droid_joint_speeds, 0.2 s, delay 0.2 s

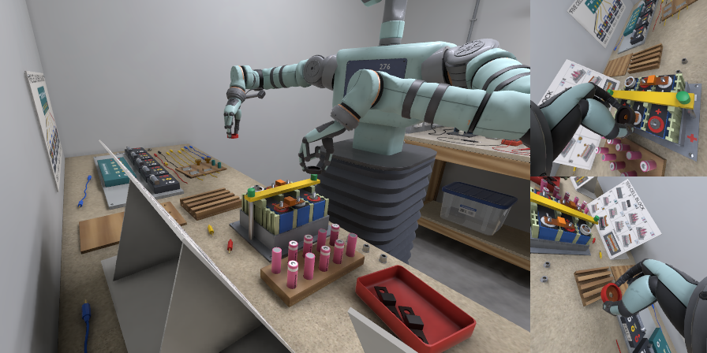R joints 15 83 -14 129 90 -67 38, 386 -296 212, 0 0 -100, 88 47 0, 20, tips 12 17 104, 13 61 105, 5 38 53. L joints 57 50 -57 125 75 -83 65, 400 62 189, 0 0 -100, -74 68 0, 19, tips 13 -18 105, 13 -62 105, 5 -38 53. Torso joints 354. Base. Camera 881 431 378, -62 -70 -34, -75 66 2

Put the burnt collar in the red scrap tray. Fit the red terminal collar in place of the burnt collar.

[-0.06, 0.03, 0.05, 0.02, 0.00, 0.04, -0.01, 0.95, 0.000, 0.000, 0.000, 0.000, 0.000, 0.000, 0.000, 0.000, 0.000, 0.01, -0.01, -0.01, 0.03, 0.00, -0.03, 0.04, 0.95, 0.000, 0.000, 0.000, 0.000, 0.000, 0.000, 0.000, 0.000, 0.000, 0.000, 0.010, 0.050, -0.13]
